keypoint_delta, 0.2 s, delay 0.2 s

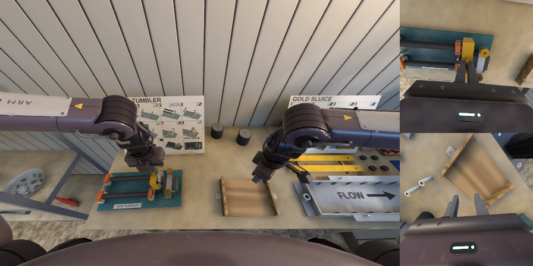R 220 489 199, 0 100 0, -67 0 -74, 34. L -175 480 218, 1 100 -1, 100 0 5, 5. Base. Head 0 50. Camera 626, 0 77 64, 100 0 0

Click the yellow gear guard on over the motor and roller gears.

R500500500 L499527500496501500505501501 B500500500 E500500
